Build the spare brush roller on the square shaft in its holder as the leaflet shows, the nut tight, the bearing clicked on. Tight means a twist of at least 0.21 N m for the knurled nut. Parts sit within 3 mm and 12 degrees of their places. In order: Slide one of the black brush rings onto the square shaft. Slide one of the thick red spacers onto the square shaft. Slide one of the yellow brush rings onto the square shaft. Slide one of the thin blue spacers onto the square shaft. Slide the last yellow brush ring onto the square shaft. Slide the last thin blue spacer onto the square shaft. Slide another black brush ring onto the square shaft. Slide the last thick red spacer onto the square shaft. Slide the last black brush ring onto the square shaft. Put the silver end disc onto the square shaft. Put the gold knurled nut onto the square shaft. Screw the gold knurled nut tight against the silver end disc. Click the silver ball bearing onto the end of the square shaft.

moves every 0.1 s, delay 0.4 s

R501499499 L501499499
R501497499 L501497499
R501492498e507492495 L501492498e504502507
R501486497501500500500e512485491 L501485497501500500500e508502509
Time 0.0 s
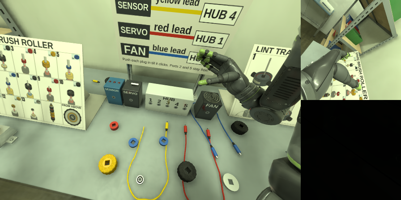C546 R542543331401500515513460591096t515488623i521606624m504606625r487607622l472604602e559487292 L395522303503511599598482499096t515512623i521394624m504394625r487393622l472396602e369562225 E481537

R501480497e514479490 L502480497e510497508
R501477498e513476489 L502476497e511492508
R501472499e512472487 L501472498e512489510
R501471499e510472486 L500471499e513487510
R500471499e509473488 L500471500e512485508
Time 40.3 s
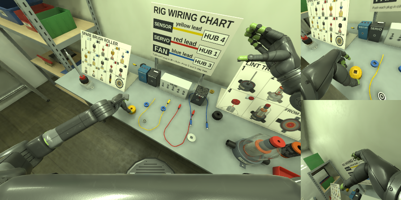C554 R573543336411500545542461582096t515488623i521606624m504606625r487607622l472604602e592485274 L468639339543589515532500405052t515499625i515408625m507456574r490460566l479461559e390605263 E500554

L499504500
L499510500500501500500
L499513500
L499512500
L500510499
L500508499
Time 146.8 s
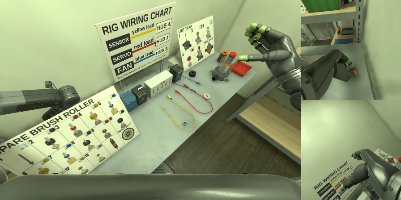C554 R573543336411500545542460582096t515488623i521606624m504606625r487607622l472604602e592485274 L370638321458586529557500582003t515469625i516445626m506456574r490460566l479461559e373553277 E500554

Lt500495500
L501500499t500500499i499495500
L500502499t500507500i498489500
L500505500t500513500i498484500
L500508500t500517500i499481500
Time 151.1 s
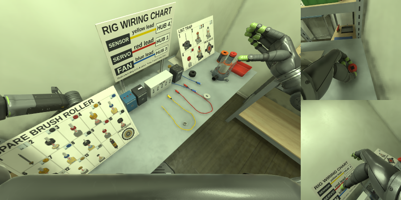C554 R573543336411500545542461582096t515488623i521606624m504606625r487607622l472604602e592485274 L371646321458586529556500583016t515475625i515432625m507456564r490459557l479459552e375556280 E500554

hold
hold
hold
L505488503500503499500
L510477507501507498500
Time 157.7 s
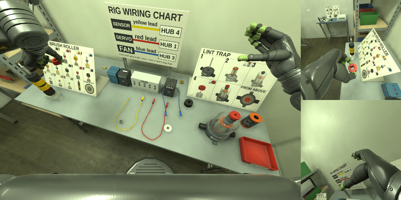C554 R573543336411500545542461582096t515488623i521606624m504606625r487607622l472604602e591485274 L403567348505586551600494501016t515474624i515432625m507455563r490457556l478458551e370529269 E500554

B500492506
hold
hold
hold
hold
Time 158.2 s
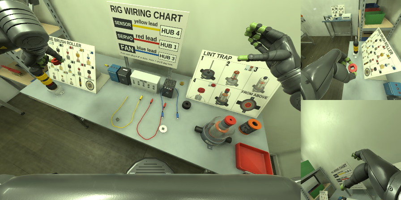C554 R573543337411500545542461582096t515488623i521606624m504606625r487607622l472604602e591485274 L403567348505586551600494501016t515474624i515432625m507455563r490457556l478458551e370529269 E500554

hold
hold
E506497
E527487
E552474
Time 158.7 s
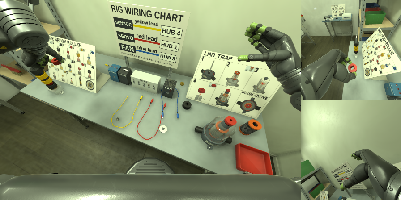C554 R573543336411500545542460582096t515488623i521606624m504606625r487607622l472604602e592485274 L403568348505586551600494501016t515474624i515432625m507455563r490457556l478458551e371529269 E500554

E569466
E563468
hold
hold
hold
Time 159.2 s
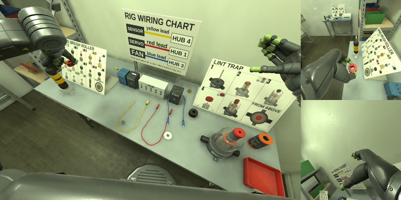C550 R589545322419500559554460574096t515488623i521606624m504606625r487607622l472604602e597486257 L423569360513586549599494485016t515474624i515432625m507455563r490457556l478458551e378531288 E509550

hold
hold
hold
hold
L492492507500502500500
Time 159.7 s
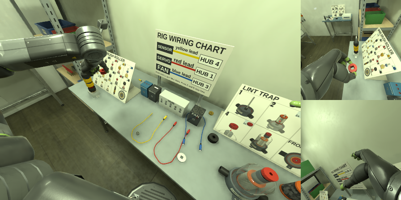C546 R601546307428500570564460566096t515488623i521606624m504606625r487607622l472604602e600488242 L442571369520586547596494471016t515474624i515432625m507455563r490457556l478458551e388532303 E517546

L482486515500504500500
L471483524501506500500
L463486531501507501500t502489498i501512497
L459489535501509501500
L458493537501510502500
L459500538501512502500
L460507538502514502500
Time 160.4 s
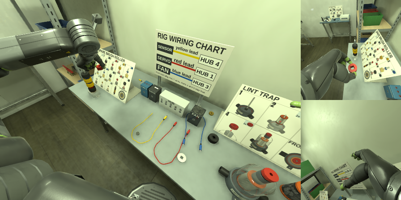C546 R601546307428500570564460566096t515488623i521606624m504606625r487607622l472604602e600488242 L434566376522586546594494465016t515474624i515432625m507455563r490457556l478458551e383534299 E517546

L460511538502514501500e496506496
L460512537502512501500e500503501
L459513537502510501500e504502506
L460515534502509501500e507501511
L462516531502507501500e509502513
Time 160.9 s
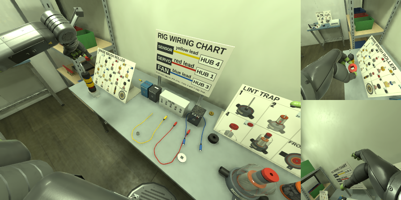C546 R601546307428500570564460566096t515488623i521606624m504606625r487607622l472604602e600488242 L413566395529586541585497447016t516475624i515432625m507455563r490457556l478458551e380539295 E517546

L464516527502505501500t500489497
L472517520501503501500
L481515514501502501500
L491509507
hold
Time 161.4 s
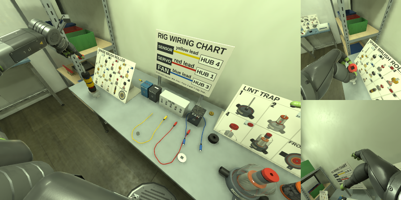C546 R601546307428500570564460566096t515488623i521606624m504606625r487607622l472604602e601488242 L393574413535586537575499433016t516475624i515432625m507455563r490457556l478458551e384540300 E517546

hold
hold
hold
hold
hold
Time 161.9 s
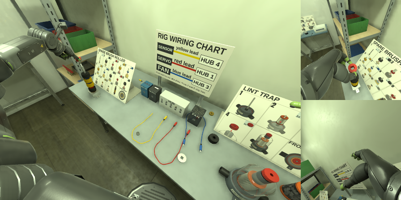C546 R601546307428500570564460566096t515488623i521606624m504606625r487607622l472604602e601488242 L385579418535586537573500431016t515475624i515432625m507455563r490457556l478458551e386541303 E517546

L502498499
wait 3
L501505498t499489498i502512497
L501513498500501499500
L501519498
L501518499
L501516499
L501513499
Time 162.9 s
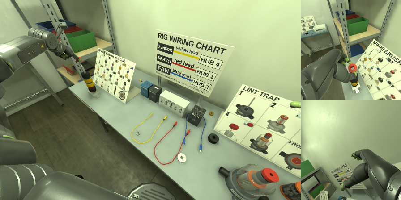C546 R601546307428500570564460566096t515488623i521606624m504606625r487607622l472604602e601488242 L386581418535586537573500432016t515475624i515432625m507455563r490457556l478458551e386542303 E517546

L501514499
L501517499
L501522499
L501524499t502489497
L501520499
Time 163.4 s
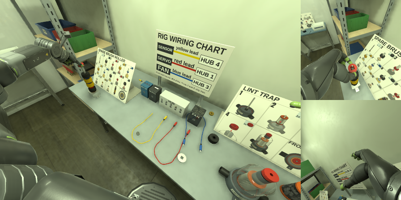C546 R601546307428500570564460566096t515488623i521606624m504606625r487607622l472604602e601488242 L386590418536586537572499431016t514475624i515432625m507455563r490457556l478458551e386545304 E517546

L501512499
L501505498
hold
hold
hold
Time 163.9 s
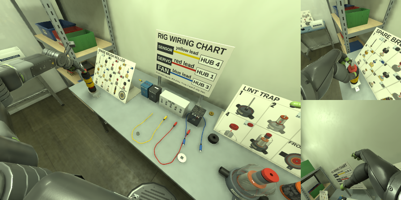C546 R601546307428500570564460566096t515488623i521606624m504606625r487607622l472604602e601488242 L386601418536586537572499431016t514475624i515432625m507455563r490457556l478458551e387549304 E517546

Lt501491498i501508498
L500499499t500497500i500503500
L500498498t500501500i500499500
L498498496t500501500i500499500
L493496491t500502500i500498500
L487492484t500502500i500498500
L481485479t500506500i500494500m500500502r500501501l500501501
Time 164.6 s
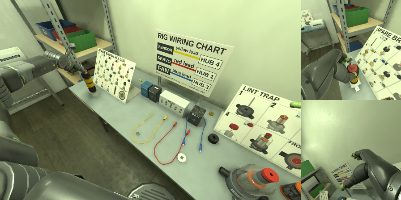C546 R601546307428500570564460566096t515488623i521606624m504606625r487607622l472604602e601488242 L386602418536586537572499431017t514476624i515431625m507455563r490457556l478458551e386549304 E517546

L480481475t500509500i500491500m500501505r500500503l501503503
L486478473500498500500i500492500m500500506r500502506l500501504
L495479471500496500500m500500506r500501503l501501503
L510484474500495500500i500498500m500500506r500503504l501500505
L521491479500493500500t501501500i500499500m500501505r500502504
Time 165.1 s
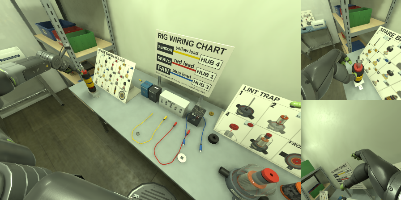C546 R601546307428500570564460566096t515488623i521606624m504606625r487607622l472604602e601488242 L379599411536586537572500431024t514480624i515427625m507455564r490457557l478459551e380548296 E517546

L529496483499491500500t501507500i500493500
L531497484499490500500t500512500i500488500l500500502
L533497485500488500500t500511500i500489500r500499502
L535496485500487500500t500507500
L537496485500485500500l500500501
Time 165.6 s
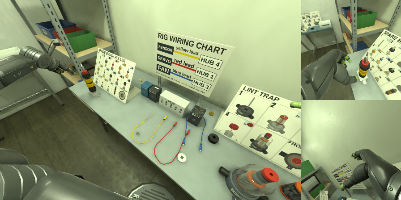C546 R601546307428500570564460566096t515488623i521606624m504606625r487607622l472604602e601488242 L382591399532586541578500438033t515486624i515420625m507456573r490461564l479461558e374549285 E517546

L539496485499484500500e510492517
L543497485499483500500e514488523
L547497485499483500500
L546497486499484500500
L542497488499487500500
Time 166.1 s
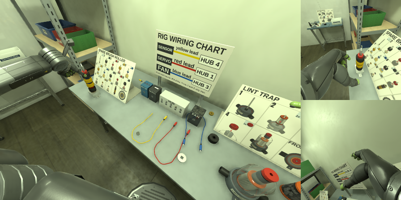C546 R601546307428500570564460566096t515488623i521606624m504606625r487607622l472604602e601488242 L398590391522585547591500458051t515499624i515408625m507457574r490460566l479461559e375548289 E517546

L526499492499492500500
L511500496
hold
hold
hold
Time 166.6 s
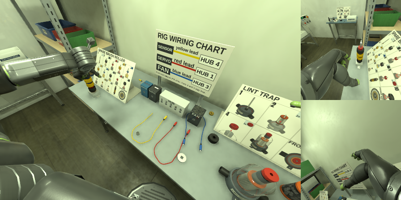C546 R601546307428500570564461566096t515488623i521606624m504606625r487607622l472604602e600488242 L419588385508586551599500484052t515499624i515408625m507456574r490460566l479461560e384543302 E517546

hold
L501499500
L505501500500501498500
L513504501500501495500
L522507502500502492500
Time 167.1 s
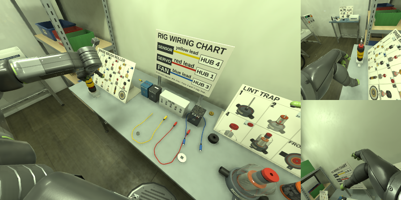C546 R601546307428500570564460566096t515488623i521606624m504606625r487607622l472604602e600488242 L420589385508586551599500485052t515499624i515408625m507456574r490460566l479461560e385542302 E517546

L531510502500503488500e508496508
L542513502500503483500
L552515500499503479500
L561517497497502475500e515502515
L569517493495501471500e517501516
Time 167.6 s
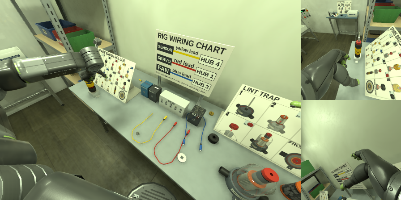C546 R601546307428500570564460566096t515488623i521606624m504606625r487607622l472604602e600488242 L428592386519585550598489482052t515499624i515408625m507456574r490460566l479461560e387542304 E517546

L577516488492499467500e519502517
L584515482489498464500e520505517
L590512476485495461500e524507519
L594506471481492458500e526508519
L595500466476489457500e526511518
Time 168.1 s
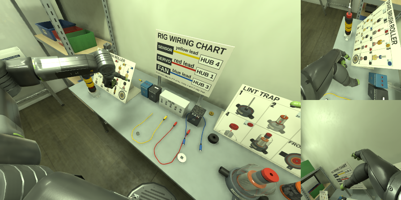C546 R601546307428500570564460566096t515488623i521606624m504606625r487607622l472604602e600488242 L461600384555570545582446483052t515499624i515408625m507456574r490460566l479461560e394543312 E517546

L593495463471486457500e527514517
L590488461465483457500e530515517
L586483461460481457500e534518516
L580480463455479459500e534520514
L574477466450478461500e535523512
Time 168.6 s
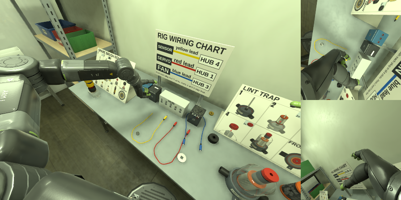C546 R601546307428500570564461566096t515488623i521606624m504606625r487607622l472604602e600488242 L510602369586532540526406521052t515499624i515408625m507456574r490460566l479461560e408547322 E517546

L566477471446477464500
L559479476443476467500
L551484482441476469500
L544491486440475472500
L537498489439475475500
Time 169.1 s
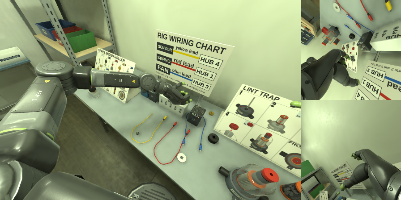C546 R601546307428500570564461566096t515488623i521606624m504606625r487607622l472604602e600488242 L549591353580512558451458576052t515499624i515408625m507456574r490460566l479461560e425556329 E517546

L531506490440475478500e536529496
L525515490441475481500e534527494
L520521488444475484500e533525492
L516527485446476487500e531525490
L512531482450476490500e530524488
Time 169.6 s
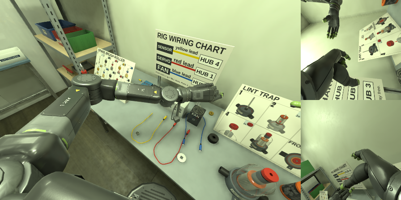C546 R601546307428500570564461566096t515488623i521606624m504606625r487607622l472604602e600488242 L571590347564546561426558534052t515499624i515408625m507456574r490460566l479461560e444570329 E517546

L509533478454477493500e529520488
L506533474458478496500e527518487
L502530473463479499500e524516487
L500528471467481501500e522515487
L498525471472484502500e519512489
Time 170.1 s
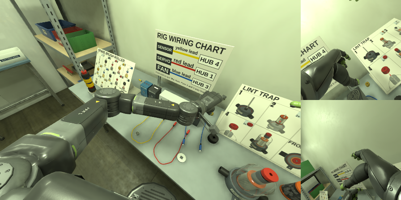C546 R601546307428500570564461566096t515488623i521606624m504606625r487607622l472604602e599488242 L579606338558577528446562443052t515499624i515408625m507456574r490460566l479461560e460582324 E517546

L497520473476486503500e517509490
L496516476481488503500e514507491
L497511481485491503500e511506493
L497509485489493502500e509504494
L498505491493496502500
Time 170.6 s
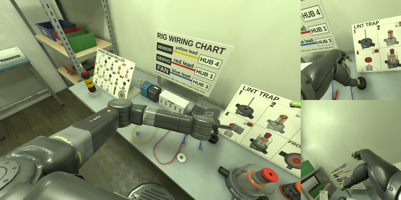C546 R600546307428500570564461566096t515488623i521606624m504606625r487607622l472604602e599488242 L580620323553585499471518406052t515499624i515408625m507456574r490460566l479461560e469589319 E517546

L498501495
hold
hold
hold
hold
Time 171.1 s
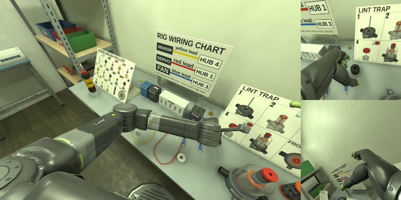C546 R600546308428500570564461566096t515488623i521606624m504606625r487607622l472604602e599488242 L579625316550586490481500402052t515499624i515408625m507456574r490460566l479461560e473591316 E517546

hold
L497498500
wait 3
L505508504501499501500
L512518508501499502500
L515526511500499502500
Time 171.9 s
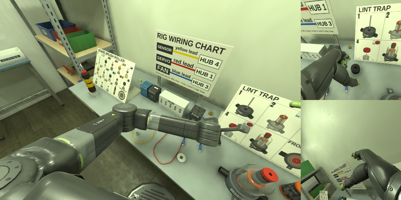C546 R600546308428500570564461566096t515488623i521606624m504606625r487607622l472604602e599488242 L578625316550586490481500402052t515499624i515408625m507456574r490460566l479461560e472591316 E517546

L513528512500499501500
L509530512500498501500e510506491
L505528510e509506492
L502523506e505506493
L500518502501499500500
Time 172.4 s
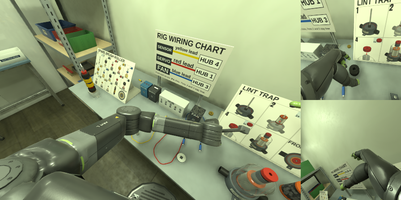C546 R600546307428500570564461566096t515488623i521606624m504606625r487607622l472604602e599488242 L584634320548587491482500402052t515499624i515408625m507456574r490460566l479461560e477593313 E517546

L499515500
L499514499
L499511500
L499507500
L499504499
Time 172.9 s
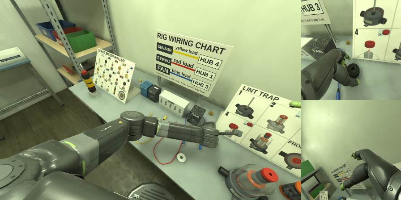C546 R600546307428500570564461566096t515488623i521606624m504606625r487607622l472604602e599488242 L586646323547588492484500401052t515499624i515408625m507456574r490460566l479461560e480596309 E517546

hold
hold
Lt500498500i500503500
Lt500495500i500505500
Li500505500
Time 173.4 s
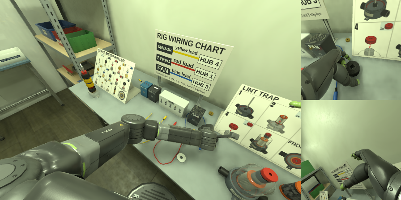C546 R600546308428500570564461566096t515488623i521606624m504606625r487607622l472604602e599488242 L586650323548588493484500401052t515499624i515408625m507456574r490460566l479461560e480598308 E517546

Lt500495500i500505500
Lt500496500i500505500
Lt500496500i500505500
Lt500496500i500505500
Lt500496500i500505500
Lt500496500i500505500
Lt500496500i500505500
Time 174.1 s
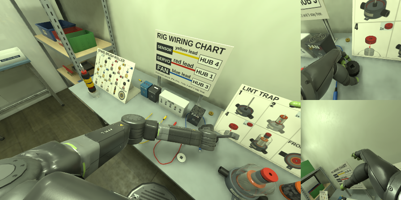C546 R600546308428500570564461566096t515488623i521606624m504606625r487607622l472604602e599488242 L586650323548588493484500401040t515492624i515417625m507456574r490460566l479461560e480598308 E517546

Lt500496500i500505500
Lt500501500i500501500
Lt501496500i501504500r500500499l500500499
Lt501491499i501508499m500500497r500500497l500500497
L498498499t500488499i501511498l501500497
L498494499t500489499m500500497r500500497
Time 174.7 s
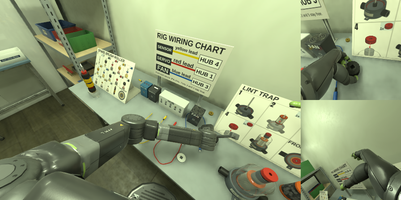C546 R600546308428500570564461566096t515488623i521606624m504606625r487607622l472604602e599488242 L586650324548588493484500401033t515488625i515423626m507456574r490460566l479461560e480598308 E517546

L499490500t500487499i501513498m500500497r500500497l501499497
L499485500m500500497
L499483499m500500497r500500497e500492506
L499478499m500500497r500500497l500500498e500490508
L499475500e501489508
L499475500m500500497r500499497l500500498
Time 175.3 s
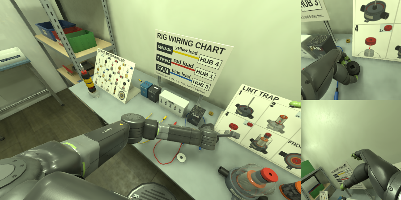C546 R600546308428500570564461566096t515488623i521606624m504606625r487607622l472604602e599488242 L586647324548588493484500401031t515486625i515424625m507456569r490460561l479460555e479597309 E517546

L499479500
L499488499
Lm500499498r499499499l500499499
L499498499
hold
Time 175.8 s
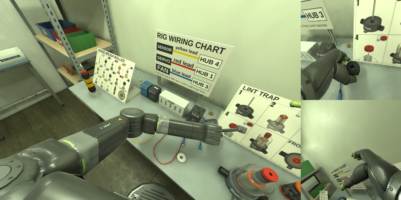C546 R600546308428500570564461566096t515488623i521606624m504606625r487607622l472604602e599488242 L586636324548588493484500401031t515486625i515424625m507456565r491459557l479460552e479593312 E517546

L497497500r500499499l500499499
L489489503
L479480507500499500500
L468474511500498499500e473491517
L459472514500497500500e465489519
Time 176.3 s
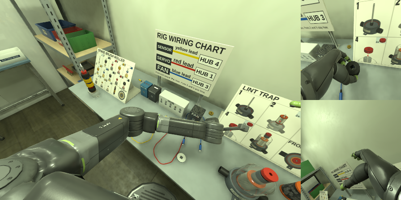C546 R600546308428500570564461566096t515488623i521606624m504606625r487607622l472604602e599488242 L585635323548588493484500401031t515486625i515424625m507455563r490458556l478459551e479592312 E517546

L453471517500497500500e461489519
L452472517500498500500e459489516
L451474519500498500500e457488514
L452475519500497500500e457487511
L451478520500497501500e456488508
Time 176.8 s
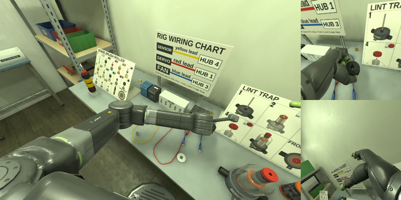C546 R600546307428500570564461566096t515488623i521606624m504606625r487607622l472604602e599488242 L569623329548587495488501401031t515486625i515424625m507455563r490458556l478458551e465588320 E517546

L450477521500497500500e454487505
L450480522500497500500e453487502
L449482523500496500500e453486499
L450483524500496500500e454486496
L450484525499496500500e454486493
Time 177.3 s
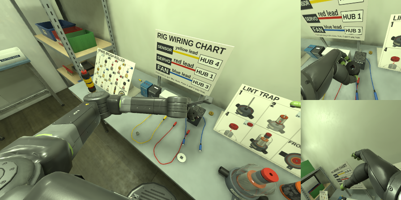C546 R601546307428500570564461566096t515488623i521606624m504606625r487607622l472604602e600488242 L545611340548588497493501400031t515486625i515424625m507455563r490458556l478458551e442582325 E517546

L450486525499497500500e456485490
L450487525500497500500
L450488526500496500500
L450489527500496500500
L450490527500496500500
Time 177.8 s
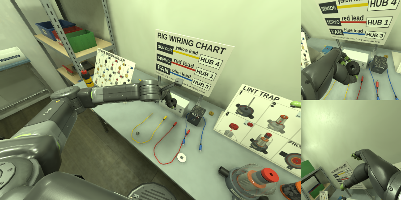C546 R601546307428500570564461566096t515488623i521606624m504606625r487607622l472604602e600488242 L520603352549587500499500400031t515486625i515424625m507455563r490458556l478458551e418575323 E517546

L450490527500496500500e466484481
L451490527500497500500
L451490527500497500500
L451491527500497500500
L452490527500497500500
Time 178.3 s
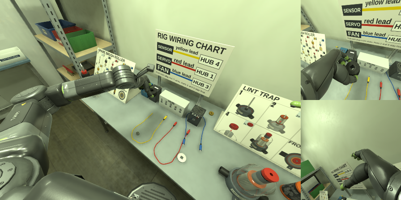C546 R601546307428500570564461566096t515488623i521606624m504606625r487607622l472604602e600488242 L495598366549587503506500400031t515486625i515424625m507455563r490458556l478458551e399568314 E517546

L451490528500497500500
L451490528500497500500
L450490528500497500500
L452489527500497500500
L451489527500496500500e494490495
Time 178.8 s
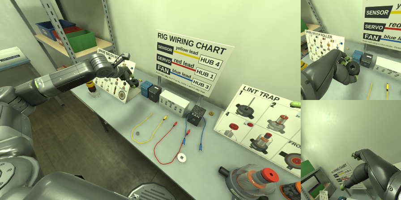C546 R601546307428500570564460566096t515488623i521606624m504606625r487607622l472604602e600488242 L470593381548587505511500401031t515486625i515424625m507455563r490458556l478458551e387563305 E517546

L451489526500496500500e496491497
L450489525500495500500
L450488524500495500500
L450489523500494501500
L451488522500494501500
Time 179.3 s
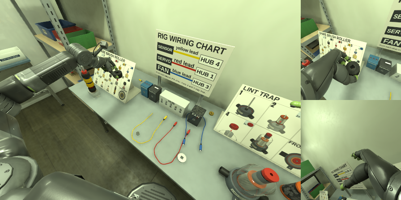C546 R601546307428500570564461566096t515488623i521606624m504606625r487607622l472604602e600488242 L445588395548587507517499401031t515486625i515424625m507455563r490458556l478458551e383559301 E517546

L450488520501492500500
L449488519501491500500
L449488518500490501500
L449488517500489501500
L450489515501489501500
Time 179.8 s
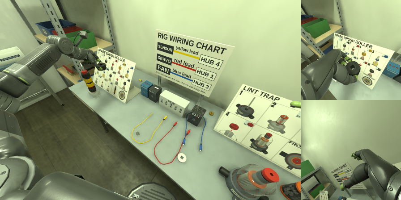C546 R601546307428500570564460566096t515488623i521606624m504606625r487607622l472604602e600488242 L418583407547587512527499404031t515486625i515424625m507455563r490458556l478458551e385558302 E517546

L453491514501489501500
L462495510500490501500
L472498507500492501500
L485499503
L495498501501498500500
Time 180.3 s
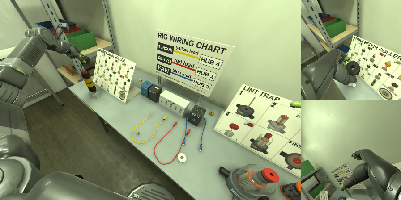C546 R601546307428500570564460566096t515488623i521606624m504606625r487607622l472604602e600488242 L392578416544587521544499410031t515486625i515424625m507455563r490458556l478458551e390555308 E517546

L501498499
hold
L501498498500500501500
hold
L501498499
